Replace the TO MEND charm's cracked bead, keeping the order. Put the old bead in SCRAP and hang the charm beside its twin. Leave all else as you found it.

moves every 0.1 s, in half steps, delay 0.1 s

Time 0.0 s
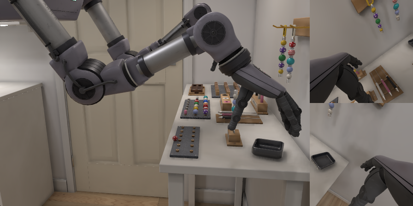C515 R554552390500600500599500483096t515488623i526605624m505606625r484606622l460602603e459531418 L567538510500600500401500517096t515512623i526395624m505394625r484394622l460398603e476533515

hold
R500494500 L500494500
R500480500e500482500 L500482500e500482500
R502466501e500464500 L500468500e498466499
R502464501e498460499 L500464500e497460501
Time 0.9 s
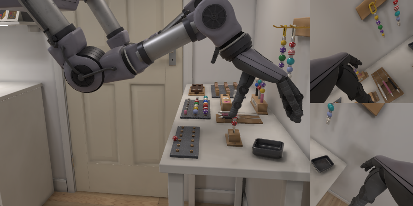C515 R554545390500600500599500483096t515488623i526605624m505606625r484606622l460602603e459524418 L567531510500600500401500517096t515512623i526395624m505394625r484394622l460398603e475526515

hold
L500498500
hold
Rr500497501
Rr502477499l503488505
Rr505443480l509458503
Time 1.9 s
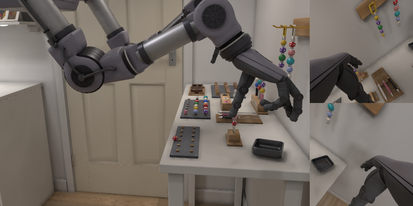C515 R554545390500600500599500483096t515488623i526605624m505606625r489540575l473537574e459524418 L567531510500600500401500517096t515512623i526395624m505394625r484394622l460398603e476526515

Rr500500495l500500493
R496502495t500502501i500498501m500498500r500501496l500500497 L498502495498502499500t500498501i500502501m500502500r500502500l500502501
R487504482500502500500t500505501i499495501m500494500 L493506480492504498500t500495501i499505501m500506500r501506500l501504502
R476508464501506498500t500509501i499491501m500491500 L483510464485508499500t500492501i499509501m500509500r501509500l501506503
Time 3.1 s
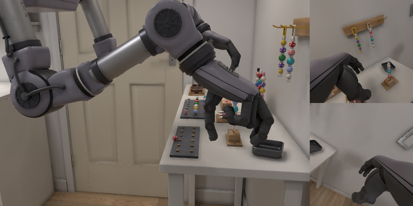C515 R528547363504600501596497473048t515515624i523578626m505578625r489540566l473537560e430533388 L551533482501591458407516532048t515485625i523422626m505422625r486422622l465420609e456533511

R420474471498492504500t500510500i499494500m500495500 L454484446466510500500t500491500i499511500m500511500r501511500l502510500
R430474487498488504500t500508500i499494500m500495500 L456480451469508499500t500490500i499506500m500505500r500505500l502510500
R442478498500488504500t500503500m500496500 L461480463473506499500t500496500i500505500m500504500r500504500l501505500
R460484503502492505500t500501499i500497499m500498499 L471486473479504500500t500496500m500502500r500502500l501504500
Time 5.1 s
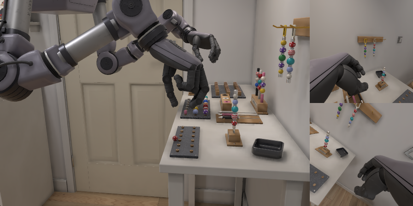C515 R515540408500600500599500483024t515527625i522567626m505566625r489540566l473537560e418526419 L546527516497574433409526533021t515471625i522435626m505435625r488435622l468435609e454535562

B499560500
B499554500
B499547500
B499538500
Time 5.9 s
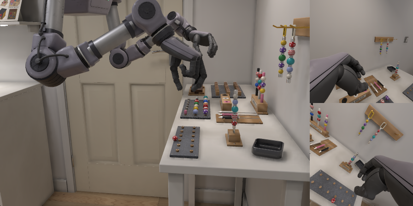C515 R520540444500600500599500483024t515527625i522567626m505566625r489540566l473537560e423526452 L551527552497574433409526533021t515471625i522435626m505435625r488435622l468435609e458535594

hold
hold
hold
hold
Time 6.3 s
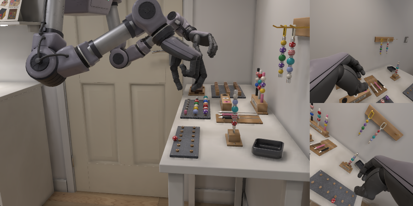C515 R520540443500600500599500483024t515527625i522567626m505566625r489540566l473537560e423526451 L551527552497574433409526533021t515471625i522435626m505435625r488435622l468435609e458535594

hold
E492501
E471503
E439507
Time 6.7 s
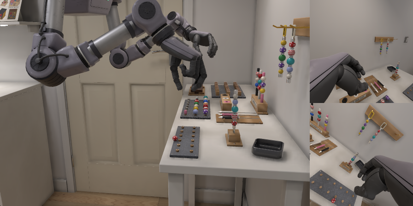C515 R520540443500600500599500483024t515527625i522567626m505566625r489540566l473537560e423526451 L551527552497574433409526533021t515471625i522435626m505435625r488435622l468435609e458535594

E405511
E379514
E364516
E365515
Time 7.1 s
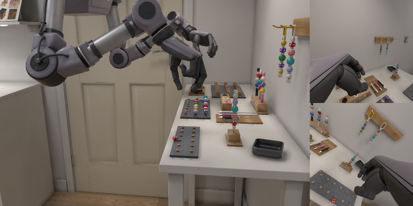C515 R520540443500600500599500483024t515527625i522567626m505566625r489540566l473537560e423526451 L551527552497574433409526533021t515471625i522435626m505435625r488435622l468435609e458535594

E379514
E408510
E443506
hold
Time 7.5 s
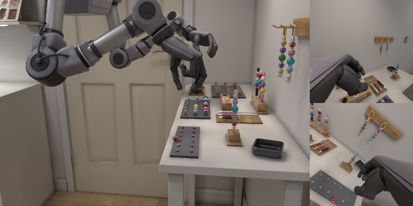C515 R520540443500600500599500483024t515527625i522567626m505566625r489540566l473537560e423526451 L551527552497574433409526533021t515471625i522435626m505435625r488435622l468435609e458535594

hold
hold
hold
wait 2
R515496508 L511508486496504500500
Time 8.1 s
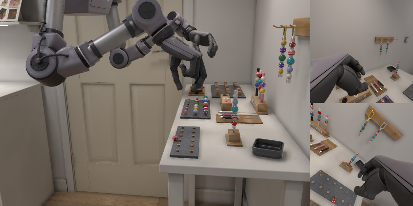C515 R520540443500600500599500483024t515527625i522567626m505566625r489540566l473537560e423526451 L551527552497574433409526533021t515471625i522435626m505435625r488435622l468435609e458535594

R533492517 L522518468493510499500
R556486525 L536524452488514499500
R567484531 L541530439484514499500
R580484533 L545534425479516499500
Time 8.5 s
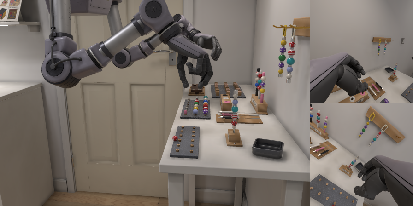C515 R529538447501600500599500483024t515527625i522567626m505566625r489540566l473537560e439531466 L556532543491569428412528538021t515471625i522435626m505435625r488435622l468435609e465534590

R586488532 L546534418475516499500
R587498521 L546532411473514500500
R579506509 L544530410473512500500
R564510501 L538526404472508503500
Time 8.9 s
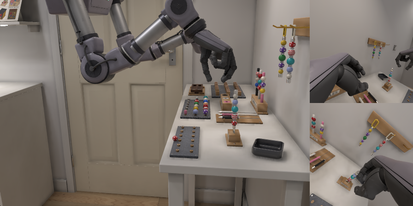C515 R547537452500600500599500483024t515527625i522567626m505566625r489540566l473537560e460529478 L565538525482555419417535542021t515471625i522435626m505435625r488435622l468435609e476529583

R545508500 L535524406472504503500
R522506500 L531522403471502506500
L528522402473498509500
L522520399477494512500
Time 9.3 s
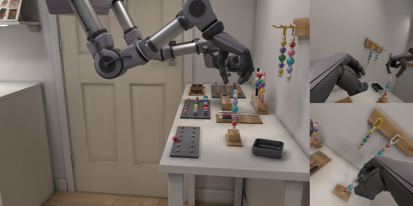C515 R555538452500600500599500483024t515527625i522567626m505566625r489540566l473537560e464527479 L572542504477536410417540538021t515471625i522435626m505435625r488435622l468435609e488522576

L516522400480492513500
R500500500 L506522407485490514500
L502524416490488516500
L494522436497488515500
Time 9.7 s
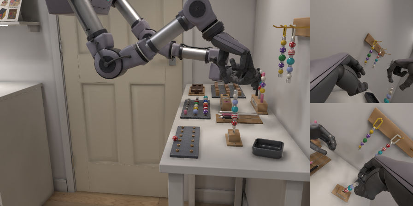C515 R555538452500600500599500483024t515527625i522567626m505566625r489540566l473537560e464527479 L574546483479521405411536527021t515471625i522435626m505435625r488435622l468435609e499511568

L491520453500490513500
L493514474
hold
hold
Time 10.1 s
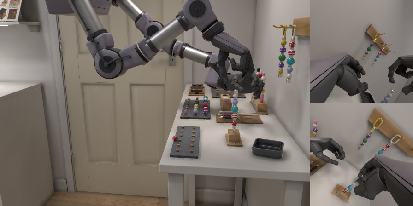C515 R555538452500600500599500483024t515527625i522567626m505566625r489540566l473537560e464527479 L573549475483519403407529522021t515471625i522435626m505435625r488435622l468435609e503506565

hold
hold
hold
R504514494t500501500i500498500
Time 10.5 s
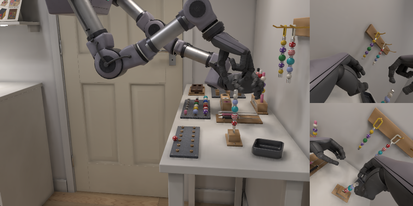C515 R555538452500600500599500483024t515527625i522567626m505566625r489540566l473537560e464527479 L573549475483519403407529522021t515471625i522435626m505435625r488435622l468435609e503506565

R508528489t500506499i500496499m500498499r500500499l500500499
R504530491t500502500i500498500m500499500r500500501l500501500
R501522497t500502500i500498500r500500501l500501500
R500518500t500505499i500497500m500498500r500500499l500500499
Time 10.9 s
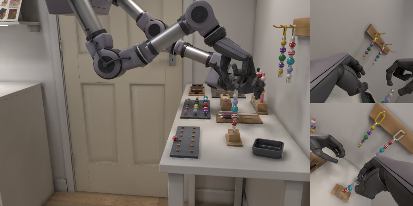C515 R556543451500600500599500483019t515530624i522564625m505565625r489540566l473538559e463528478 L573549475483519403407529522021t515471625i522435626m505435625r488435622l468435609e503506565

R500514500t499500500i500500499m500501500r500500499l500499500
Rt500499500i500501500m500499500r500499500
R500502500r500500501
Rt500501500i500500501
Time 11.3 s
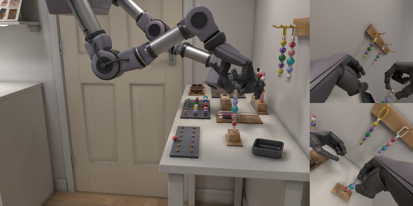C515 R556545451500600500599500483018t515531624i522564625m505564625r489540566l473537559e462528478 L573549475483519403407529522021t515471625i522435626m505435625r488435622l468435609e503506565

Rt500504500i500495500m500496500
Ri499494500m500496500
Rt500504500i499494499m500496500
Rt500504500i499494500m500496500
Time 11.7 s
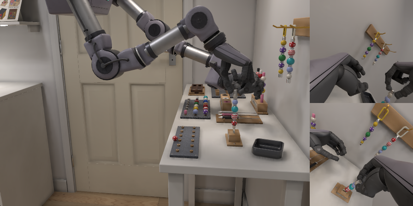C515 R556545451500600500599500483010t515534624i521558626m505560625r489540566l473537559e462528479 L573549475483519403407529522021t515471625i522435626m505435625r488435622l468435609e503506565

Rt500499500i500496500m500496500
Ri500500499m500495500
Rm500495500
Ri500501500m500495500
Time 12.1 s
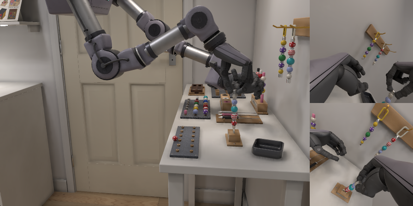C515 R556545451500600500599500483008t515533624i521557625m505555625r489540566l473537559e462528479 L573550475483519403407529522021t515471625i522435626m505435625r488435622l468435609e503506565

Rt500502500m500500499
Rt500506499i500497500m500499499r500500499l500500499
Rt501507498i500497499m500499499r500500497l500500498
Rt501505498l500500497
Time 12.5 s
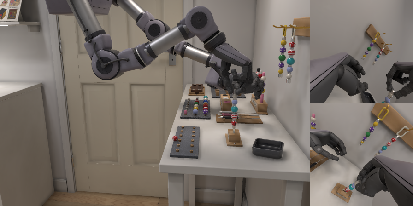C515 R556545451500600500599500483005t515535624i521557626m505554625r489540565l473537558e462528479 L573550475483519403407529522021t515471625i522435626m505435625r488435622l468435609e503506565

Rt501505499i500496499m500498499r500500497
Rt500506498i500495498m500497498r500500497l500500498
Rr500500497l500500498
Rt501508498i500495498m500497499r500500497l500500498
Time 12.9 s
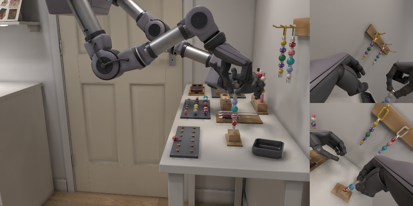C515 R556545451500600500599500483004t515535624i521557625m505553624r489540561l473537555e462528479 L573550475483519403407529522021t515471625i522435626m505435625r488435622l468435609e503506565

Rr500501497l500500498
Rl500501498
Rr500501498l500501498
R500500500501496502500t501508498m500497499r500501498
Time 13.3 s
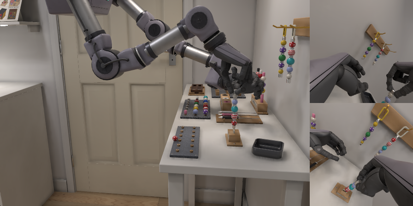C515 R556545451500600500599500483004t515536624i521557625m505553624r488541558l473538553e462528479 L573550475483519403407529522021t515471625i522435626m505435625r488435622l468435609e503506565

R502500499501462502500i500494498l500501499
R502500499500420500500t501509497r500501499l500501499
R501498497500398500500r500501499
R499500498500392500500t501510497i499493498l500501499
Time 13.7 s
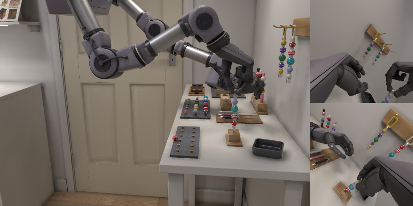C515 R556545451499600499595501530003t515536624i521557625m505552624r488542556l472539552e463525466 L573550475483519403407529522021t515471625i522435626m505435625r488435622l468435609e503506565

R500500500502394499500l500501499
R500498500502394499500
R502500499501392502500
R502500499501398502500t500508498i500494498
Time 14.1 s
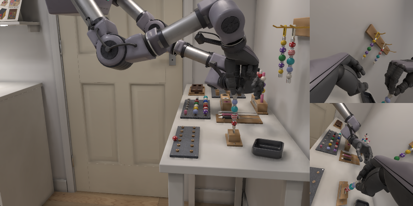C515 R556545450500600499546501589003t515536624i521557626m505552624r488543556l472540551e476514457 L573550475483519403407529522021t515471625i522435626m505435625r488435622l468435609e503506565

R501498502503440501500t500503499i500498499m500499499
R498498501502492499500t500499500i500501500m500501500
R497500499500548500500
R497502499498588501500t500499500i500501500m500501500
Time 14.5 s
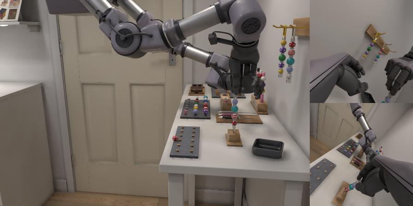C515 R557545450500600500535500594006t515535624i521558626m505553625r488543556l472540551e479511457 L573549475483519403407529522021t515471625i522435626m505435625r488435622l468435609e503505565

R498502501500606500500i500501500m500501500
R499500503502610499500t500498500i500503500m500503500
R501500502501612497500t500496500i500504500m500504500
R501500502499612498500m500505500r500499502l500499501
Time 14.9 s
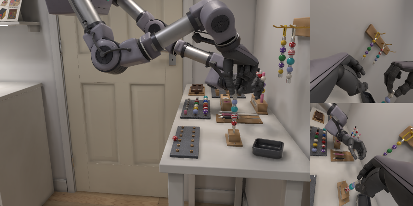C515 R556545450499600500591501541011t515533624i522561626m505556625r488543556l472540551e464523463 L573549475483519403407529522021t515471625i522435626m505435625r488435622l468435609e503505565

R499500503499612498500t500499500m500506501r500499505l500499504
R501498502499610498500r500497506l501498505
R501500502498610501500r500498506l501498505
R501500502498612501500r500499505l500499505
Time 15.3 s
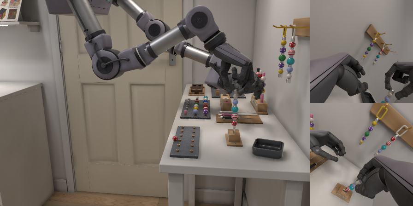C515 R556545451500600501592500461016t515531624i522563626m505561625r489540562l473538556e464528484 L573550475483519403407529522021t515471625i522435626m505435625r488435622l468435609e503505565

R501500502498610501500m500501500
R501500502496608502500r500500502
R501498502496610502500l500500501
R502498504498610501500t500501500i500497500m500498500r500500501
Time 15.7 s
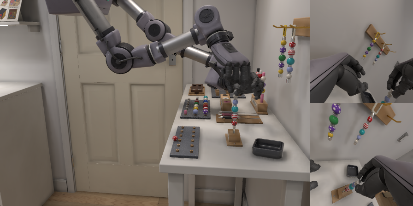C515 R556545451500600501534501406016t515531624i522563626m505562625r489540565l473538559e474523497 L573550475483519403407529522021t515471625i522435626m505435625r488435622l468435609e503505565

R503500501498608501500t500505500i499494500m500495500
R502498499499606503500i499494500m500495500
R500496500499570503500t500505500i499493500m500494500
R500496500498526501500t500505500i499493500m500494500
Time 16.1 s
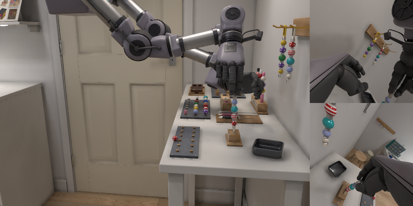C515 R557545451500600500466500406007t515535625i521557626m505557626r489540566l473537559e488513495 L574549475483519403407530522021t515471625i522435626m505435625r488435622l468435609e503506565

R498502501t500501499i500497499m500499499
Rt501506498i500497498m500498498r500500499
R500500500501500502500t501511496i500495497m500496497r500500497l500500498
R500500500t501512496
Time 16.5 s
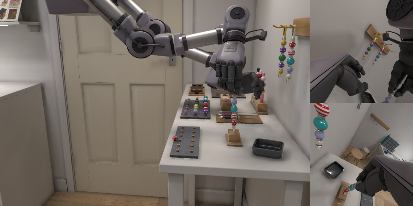C515 R556545451500600500464500407004t515536624i521554626m505556625r489540565l473537559e488512495 L573549475483519403407529522021t515471625i522435626m505435625r488435622l468435609e503505565

Rt501509497i500497498m500497498r500500497l500500497
Rt501508498r500500497
Ri500496498m500496498l500500498
R500500500500496500500r500500497l500500498
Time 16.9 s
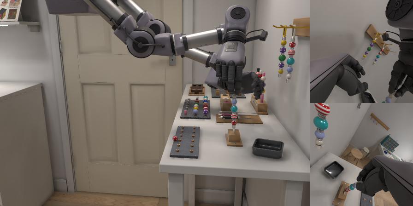C515 R556545451500600500464500407004t515537624i521555625m505557625r489540561l473537556e488512495 L573550475483519403407529522021t515471625i522435626m505435625r488435622l468435609e503505565

R500500500502458499500m500495498l500500498
R500500500502414499500t501508497r500501497l500501498
R496502500500392500500t501509497i500495499l500501498
R497500499498388501500t501510496i500494498m500495498r500501498l500501498
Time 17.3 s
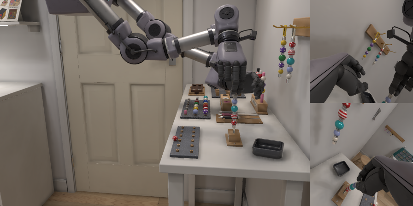C515 R556545451499600501515501401003t516537624i521555625m505556625r488541558l473538553e478520497 L573550475483519403407529522021t515471625i522435626m505435625r488435622l468435609e503505565

R499500498499388498500t500510497r500501498l500501498
R500500500501388497500
R499500498500386500500m500494498r500501499l500501499
R499498498500386500500
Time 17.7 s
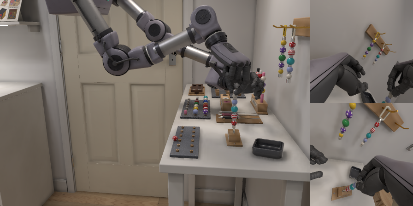C515 R556545451499600500583501444003t516537624i521554625m505556625r488542556l472539551e466527489 L573550475483519403407529522021t515471625i522435626m505435625r488435622l468435609e503505565

R502498499502386499500
R500498500502388499500
R500498500502388499500
R500498500503386501500
